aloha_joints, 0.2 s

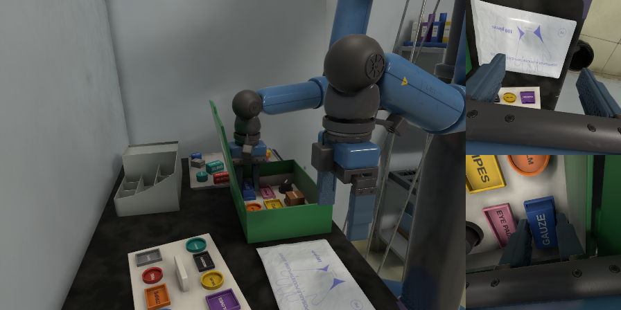R joints -21 3 88 -1 -89 111, 436 -81 34, 4 0 -100, 100 0 4, 34. L joints 17 -8 123 0 -113 -17, 361 301 160, 2 1 -100, 0 100 1, 94. Torso joints 744. Base. Camera 581 717 432, -13 -93 -35, -99 16 -5
[0.292, -0.145, 2.139, -0.004, -1.976, -0.294, 1.00, -0.367, 0.049, 1.535, -0.011, -1.549, 1.942, 0.36, 0.744, 0.000, 0.000, 0.000]

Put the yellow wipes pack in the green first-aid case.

[0.292, -0.145, 2.140, -0.004, -1.976, -0.294, 1.00, -0.365, 0.042, 1.611, -0.011, -1.618, 1.940, 0.36, 0.744, 0.000, 0.000, 0.000]
